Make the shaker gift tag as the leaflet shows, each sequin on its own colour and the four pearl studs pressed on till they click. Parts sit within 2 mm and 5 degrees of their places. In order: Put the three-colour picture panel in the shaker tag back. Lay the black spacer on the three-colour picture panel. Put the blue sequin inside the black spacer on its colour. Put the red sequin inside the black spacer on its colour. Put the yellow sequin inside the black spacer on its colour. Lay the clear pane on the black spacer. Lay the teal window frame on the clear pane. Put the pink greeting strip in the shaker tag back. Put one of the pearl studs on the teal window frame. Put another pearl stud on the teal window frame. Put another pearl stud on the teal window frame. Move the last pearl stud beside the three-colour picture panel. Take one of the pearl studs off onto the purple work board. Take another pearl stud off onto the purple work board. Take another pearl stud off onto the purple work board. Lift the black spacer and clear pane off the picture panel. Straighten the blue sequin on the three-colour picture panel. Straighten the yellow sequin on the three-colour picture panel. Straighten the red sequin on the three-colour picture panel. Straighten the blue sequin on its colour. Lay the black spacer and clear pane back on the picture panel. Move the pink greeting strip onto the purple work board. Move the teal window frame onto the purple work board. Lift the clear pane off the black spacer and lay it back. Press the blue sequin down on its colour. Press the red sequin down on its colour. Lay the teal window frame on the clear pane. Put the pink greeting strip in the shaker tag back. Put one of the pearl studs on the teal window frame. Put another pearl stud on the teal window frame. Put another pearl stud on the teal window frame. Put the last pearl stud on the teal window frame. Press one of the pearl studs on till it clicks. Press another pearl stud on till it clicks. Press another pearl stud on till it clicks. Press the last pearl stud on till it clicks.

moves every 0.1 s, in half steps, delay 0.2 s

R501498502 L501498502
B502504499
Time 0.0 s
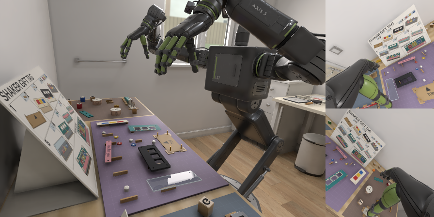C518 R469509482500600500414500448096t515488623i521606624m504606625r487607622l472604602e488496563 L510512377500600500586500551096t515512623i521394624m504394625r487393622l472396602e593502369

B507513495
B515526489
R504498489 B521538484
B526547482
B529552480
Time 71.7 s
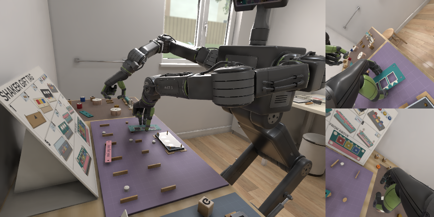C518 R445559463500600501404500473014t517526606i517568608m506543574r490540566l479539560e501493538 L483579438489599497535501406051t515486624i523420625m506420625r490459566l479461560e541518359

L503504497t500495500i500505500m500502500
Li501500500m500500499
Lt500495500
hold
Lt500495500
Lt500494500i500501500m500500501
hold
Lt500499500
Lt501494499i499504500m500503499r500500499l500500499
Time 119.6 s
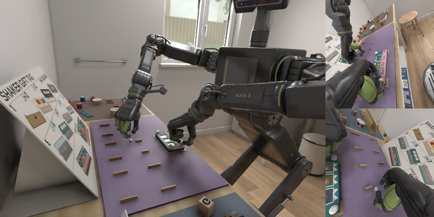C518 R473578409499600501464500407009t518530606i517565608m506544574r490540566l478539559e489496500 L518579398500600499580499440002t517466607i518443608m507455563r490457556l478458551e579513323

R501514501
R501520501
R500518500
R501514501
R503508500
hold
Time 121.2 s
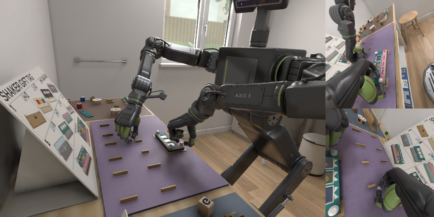C518 R473583409499600501464500407003t517533606i519557607m506544574r490540566l478539559e488499499 L518579398500600499580499440010t517471607i518437608m507456566r490458558l478459553e579513323

R501496501m500500497r500500497 L501494501r500499504l500500503
R501492501t501503499i501495498m500500497l501501498 L501490501m500499503r500500502l500500502
R501486501t500504498i501494497m500500497r500500497l500500498 L501488501r500500502
R501482501t500506498i501493497m500500497l500500498 L503488497t500506500i500495499
R503476500t500506497m500500497r500501497l500500498 L510488487t499512501i499489499r500500501l501500501
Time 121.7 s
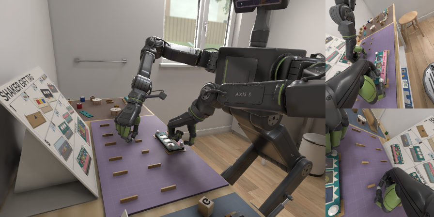C518 R473582409499600501464500407001t518534606i519557608m506544569r490540561l479540556e488499499 L518578398500600499580499440010t517471607i517435608m507457574r490459564l478460558e579513322

R504472501 L520486474r500501501
R513470507501498501500t501505497m500500497l500501498 L536476449501500501500t499505500
R528470514501494501500m500501498r499501498 L548468429r500501501
R554474525500490500500m500501498 L541472439t500500499
R575480535499484499500l500501499 L527482462
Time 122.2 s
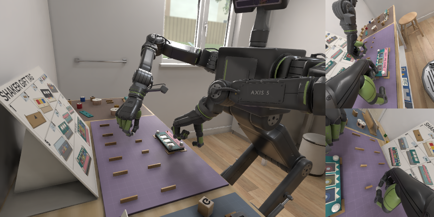C518 R475576410499600501465501406001t518534607i519556608m506544564r490541558l479540553e489495501 L523573389500600499580500440026t516481607i516425608m507456574r490460566l479460559e588511319

R585492542499480499500r500501499e509486540 L513492484
R588498545500480500500t500506497i501493496l500501499 L503496497
R588502545501480499500
R584504540501482499500
R562506528500486500500r500501500
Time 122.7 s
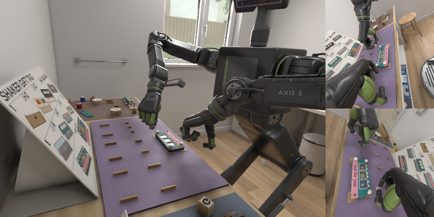C518 R495573419498600501480500402002t518534607i519556608m506545563r490542556l478542551e491491511 L528570382500600499580500440026t517481607i516424608m507456574r490460566l479460559e602509317

R538510518500492500500t500504498i501495497
R518510510
R507510504500498497500t501502499i501496498m500500501r500499501l501499501
R503506500m500500502r500499502l501499502
R501502501t500502499m500499503r500499502
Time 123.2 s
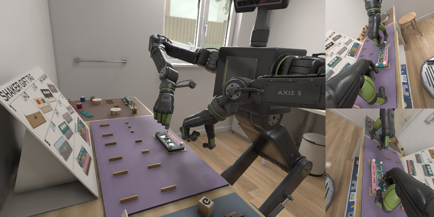C518 R507575425498600501489500401002t517534607i519556608m506545563r490543556l478542551e492494516 L528570382500600499580500440026t517481607i516424608m507456574r490460566l479460559e602509317

R501500501r500500502l500500502
hold
hold
hold
Lt504498501i500497502m499500501
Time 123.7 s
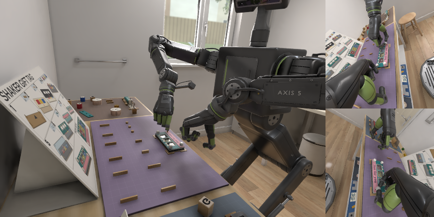C518 R507576425499600500490500401002t517533607i519556608m506544566r490542559l478541554e491495516 L528570382500600499580500440026t517481607i516424608m507456574r490460566l479460559e602509317

Lt526485504i500481507m499501515r500500505l500500501
Lt545465497i502461506m497471545r499490535l500500517
Lt546446482i507444492m498419544r494448554l493479540
Lt524438469i508455484m499398514r493404530l483437537
Lt497447468i508479488m501424486r494412500l481420508
Lt485467480i505492492l486440486
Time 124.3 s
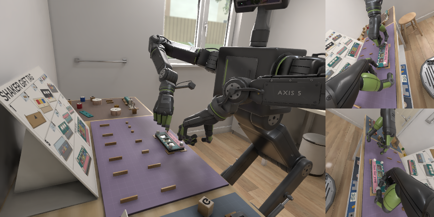C518 R507576425499600500490500401002t517533607i519556608m506544566r490542559l478541554e491495516 L528570382500600499580500440030t561450606i518384614m504428621r489450604l479460579e602509317

Lt491488492i501500501m500494494l496475485
Lt495505505i494522518m499521513r501506504l499495496
Lt493521513i490555529m499569515r502546516l503521513
Lt483535513i493580521m501596481r506587496l511562511
Lt472543503i498568506m503576454r507584458l517577481
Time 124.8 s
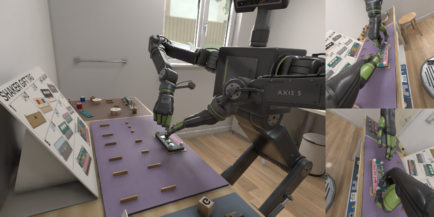C518 R507576425499600500490500401002t517533607i519556608m506544566r490542559l478541554e491495516 L528570382500600499580500440023t559399576i524365606m504358612r483364605l459379588e602509317

Lt473537494i501539497m502534455r504548451l514555459
Lt480525494m501506479r502512469l509520463
Lt491511497i500506498m500501493l503502484
Lt495503498m500500497r500500494l501500495
Lt497502498i500502499
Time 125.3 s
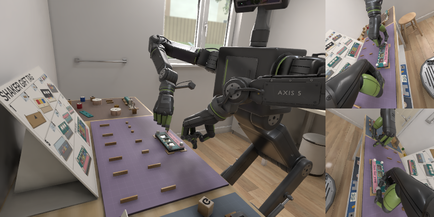C518 R507576425499600500490500401002t517533607i519556608m506544566r490542559l478541554e491495516 L528570382500600499580500440000t527452583i517448626m506457577r490460572l477461565e602509317

R500502500
R500504500 Li500500501
R501506501 Li500499501
R501506501 Li500501500
R501504501 Li500501500
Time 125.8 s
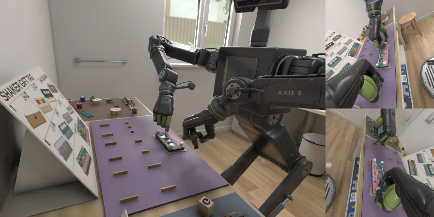C518 R507577425499600500490500401002t517533607i519556608m506544566r490542559l478541554e491496516 L528570382500600499580500440000t521456580i517452624m506457574r490460566l478461560e602509317

R501502501
hold
Li500499500
Rt501503498i500496497m500500501
hold
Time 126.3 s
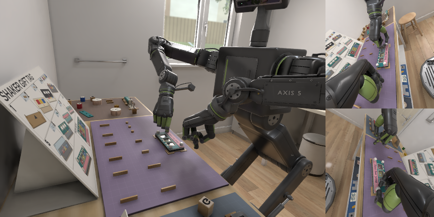C518 R507578425499600500490500401001t517533607i519556608m506544566r490542559l478541554e491497515 L528570382500600499580500440000t521456580i518454624m506457574r490460566l478461560e602509317

hold
Rt501502499i501496498
Lt500499507i498490503
Lt499506527i497470505
Lt496529542i497454503
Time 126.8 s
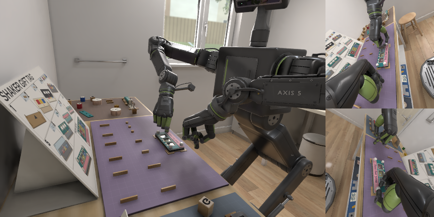C518 R507578425499600500490500401001t518534607i519556608m506544567r490542559l478541554e491497515 L528570382500600499580500440000t521456580i518455624m506457574r490460566l478461560e602509317

Lt495553534i499451497l501500500
Lt496548516i500465495
hold
Lt499511498
Lt500504499
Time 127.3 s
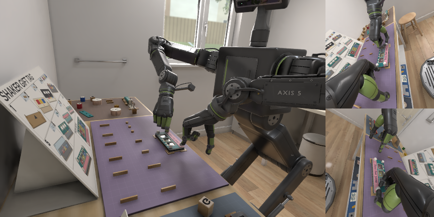C518 R507578425499600500490500401001t518533607i519556608m506544567r490542559l478541554e491497515 L528570382500600499580500440057t516501625i515403626m506457574r490460566l478461560e602509317

hold
R501498501 Lt500485501i500511501
R501494501 Lt500489501i500512501
R501492501 Lt500488500i500512498
R501490501 Lt500492496i500510490
R501486501 Lt500489489i501512482
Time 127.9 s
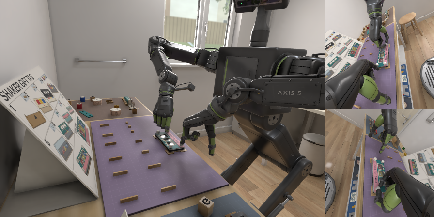C518 R507578425499600501490500401001t518533607i519556608m506544567r490542559l478541554e491497516 L528570382500600499580500440055t515501625i515406626m506457574r490460566l478461560e602509317

R501482501t499503498 Lt501488483i501511485
R497482506500504500500 Lt501491486i501510492
R490484518500508500500 Lt501488492i501510498
R476490538500518500500e514496542 Lt501489497i502512500
R459502564501530501500 Lt501488499i501505500
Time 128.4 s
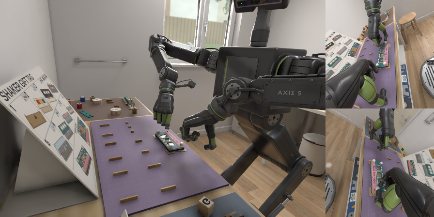C518 R507575425499600501489500401001t518533607i519556608m506544567r490542559l478541554e492494517 L528570382500600499580500440030t516485609i516424608m506457574r490460566l478461560e602509317

R455516571500534503500e525542580 Li501505500
R466532557500526500500e517554562 Lt500500501i500501500
R482538533500514500500 Lt499505500i500505499m500500499r500500499l500500499
R492528511 Lt500499500i500501500m500499500r500499500l501500500
R499518501 Lt500500499m500500501
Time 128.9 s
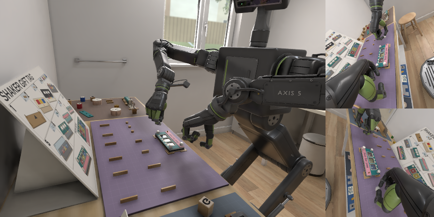C518 R498577439499600501466500406001t518534607i519556608m506544567r490542559l478541554e497501532 L528570382500600499580500440011t517471607i518435608m506457574r490460566l478461560e602509317

R503510500 Lt500497499i500502499m500500499r500500499l500500499
R503506500t500502499i500498499 Lt500501500i500501500m500500501r500501500l500499500
Rt501500500i500499500 Lt500498499i500503499m500500499r500500499l500500499
R501500501t500498500i500502500 Lt501500500i500499500m500500501r500500501l500500501
Rt500495501i500505500 Lt500497499i500502499m500500499r500500499l500500499
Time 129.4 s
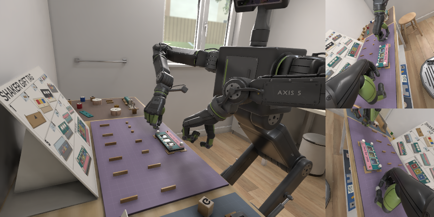C518 R496582440499600501464500407001t517534607i519556608m506544567r490542559l478541554e497505533 L528570382500600499580500440010t517472606i518437607m506457573r490460565l479461559e602509317

Rt500495500i499508500m500500502r500499501l500499501 Lt501499501i500498501m500500501r500500501l500500501
Rt500498500m500500504r500500502l500500502 Lt500499501
Rm500500505r500501503l500500502
Rm500500505r500501503l500500502
R501496501r500500502
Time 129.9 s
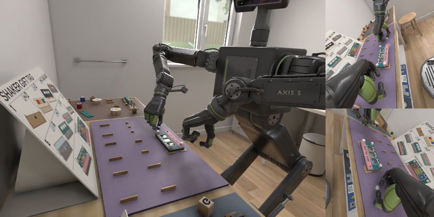C518 R496583440499600501464500407009t518529607i518563608m506544569r490542560l478540555e497505533 L528570382500600499580500440009t518470606i518437608m506457574r490460566l478461560e602509317

R501490501r500500502l500500502
R501484501m500500501r500499502
R503478500
R501474493500498500500 L499498507
R503470480500492500500r500498502l501498502 L492502517
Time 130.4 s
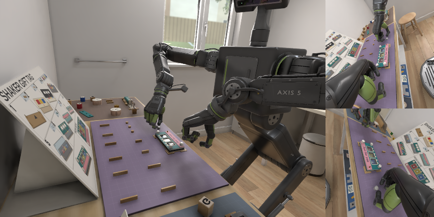C518 R496581440499600501464500407009t518530607i518564608m506544574r490542564l478541558e497504534 L528570382500600499580500440009t518470607i518436608m506457574r490460566l478461560e602509317

R504472456500482500500 L479506536
R504478425500470500500r500499501l501499501 L462510561
R505484415500468500500e472464408 L458512568e408500525
R504486434500476500500 L468508553
R504490465500486500500 L483504528
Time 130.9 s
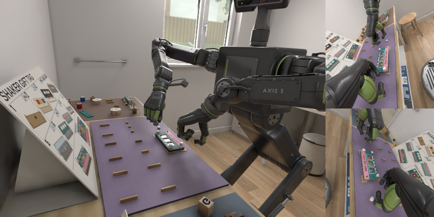C518 R497575431499600501477501403009t518530607i518564608m506543574r490540566l479539560e494498525 L524572389500600499580499440009t518470607i518436608m506457574r490460566l478461560e591510319

R504498487499494501500 L496504513
R504504499 L503506506
R501506501
L500502500
hold
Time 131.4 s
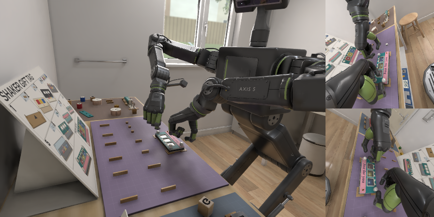C518 R498574421498600501489501401009t518530607i518564608m506543574r490540566l479539559e491494514 L519574397500600499580500440009t518470607i518436608m506457574r490460566l478461560e581510322

hold
hold
R503508503 L501506501499498501500
R501520504500498500500 L501516501
R500522503 L501518501
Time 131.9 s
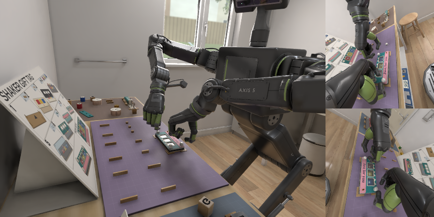C518 R497574421498600501489501401009t518530607i518564608m506543574r490540566l479539559e491495514 L519575397500600499580500440009t518470607i518436608m506457574r490460566l478461560e581511322

R500516500 L501514501
R501510501 L501510501
R501506501t500505500i500495500 L501506501t500495500i500505500
hold
R503498500i501495500 Li500505500
